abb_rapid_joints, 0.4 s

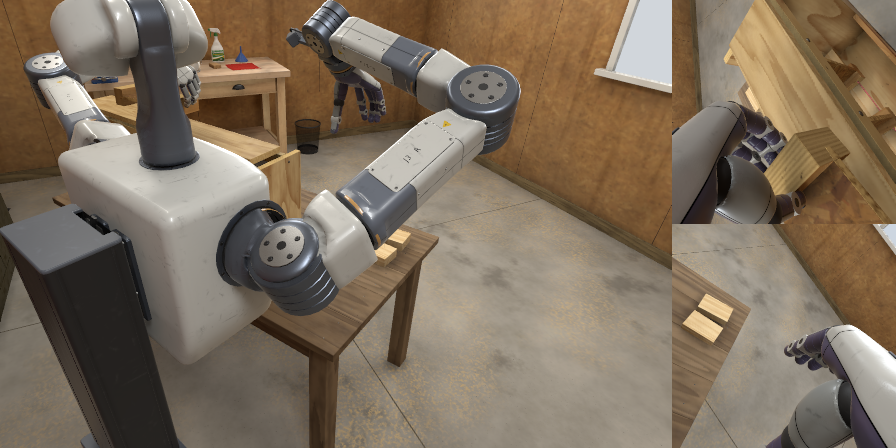R joints 118 18 -81 101 -97 98 -99, 494 14 1352, 0 0 -100, 100 0 0, 96, tips 15 -12 123, 21 106 124, 4 106 125, -13 107 122, -28 104 102. L joints -20 106 31 64 121 -90 -102, 471 635 1284, 28 36 -89, -21 93 31, 30, tips 14 -25 124, 20 -70 125, 4 -69 125, -13 -65 122, -28 -65 109. Torso joints 816. Base. Camera -241 -530 1649, 67 53 -52, 63 -77 3
T_ROB_R: MoveAbsJ [118.2,18.3,-81.0,100.5,-97.1,97.5,-98.8], vmax, fine, tool0;
T_ROB_R: g_MoveTo 96.0;
T_ROB_R: Set_thumb [15.0,-12.0,123.1];
T_ROB_R: Set_index [21.1,105.6,124.2];
T_ROB_R: Set_middle [4.0,106.3,125.3];
T_ROB_R: Set_ring [-12.5,106.7,121.6];
T_ROB_R: Set_little [-28.1,104.4,102.2];
T_ROB_L: MoveAbsJ [-19.9,105.9,30.8,63.9,120.9,-89.8,-101.8], vmax, fine, tool0;
T_ROB_L: g_MoveTo 29.6;
T_ROB_L: Set_thumb [14.1,-24.9,124.0];
T_ROB_L: Set_index [20.4,-70.4,125.4];
T_ROB_L: Set_middle [3.8,-68.6,125.2];
T_ROB_L: Set_ring [-12.6,-65.4,121.7];
T_ROB_L: Set_little [-28.0,-65.1,109.1];
Set_torso [816.0];
Set_base [0.0,0.0,0.0];

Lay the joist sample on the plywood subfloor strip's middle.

T_ROB_R: MoveAbsJ [118.2,18.3,-81.0,100.6,-97.1,97.5,-98.8], vmax, fine, tool0;
T_ROB_R: Set_thumb [14.9,-12.0,123.1];
T_ROB_L: MoveAbsJ [-27.3,107.9,31.4,60.1,124.7,-87.5,-109.7], vmax, fine, tool0;
T_ROB_L: g_MoveTo 14.2;
T_ROB_L: Set_thumb [13.9,-65.0,106.0];
T_ROB_L: Set_index [19.9,-44.6,116.5];
T_ROB_L: Set_middle [4.5,-54.8,119.4];
T_ROB_L: Set_ring [-12.5,-59.7,119.9];
T_ROB_L: Set_little [-27.9,-65.0,109.1];
Set_base [-0.1,-0.2,0.0];
